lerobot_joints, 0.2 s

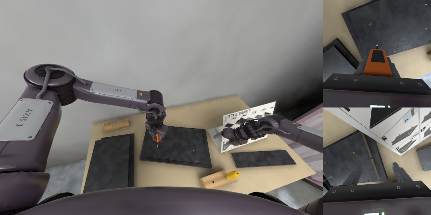R joints 72 84 -103 104 -46 2 -52, 405 -376 927, 17 25 -95, -33 -90 -30, 80. L joints 96 16 -114 103 -67 -1 -33, 407 23 989, 1 -1 -100, -49 -87 0, 42. Torso joints 864. Base. Head 0 50. Camera 131 -4 1571, 64 0 -77, 0 -100 0
{"right_j1.pos": 72.2, "right_j2.pos": 83.6, "right_j3.pos": -103.4, "right_j4.pos": 103.7, "right_j5.pos": -46.1, "right_j6.pos": 2.0, "right_j7.pos": -51.9, "right_grip.pos": 73, "left_j1.pos": 95.5, "left_j2.pos": 15.7, "left_j3.pos": -113.8, "left_j4.pos": 103.0, "left_j5.pos": -66.5, "left_j6.pos": -0.6, "left_j7.pos": -33.0, "left_grip.pos": 38, "t1.pos": 863.9, "forward.pos": 0.0, "left.pos": 0.0, "turn_left.pos": 0.0, "pan.pos": -0.1, "tilt.pos": 49.9}

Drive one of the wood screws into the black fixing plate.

{"right_j1.pos": 72.2, "right_j2.pos": 83.6, "right_j3.pos": -103.4, "right_j4.pos": 103.7, "right_j5.pos": -46.2, "right_j6.pos": 2.0, "right_j7.pos": -51.9, "right_grip.pos": 73, "left_j1.pos": 95.8, "left_j2.pos": 15.7, "left_j3.pos": -113.7, "left_j4.pos": 103.1, "left_j5.pos": -67.1, "left_j6.pos": -0.3, "left_j7.pos": -32.8, "left_grip.pos": 29, "t1.pos": 863.5, "forward.pos": 0.0, "left.pos": 0.1, "turn_left.pos": 0.0, "pan.pos": -0.1, "tilt.pos": 49.9}
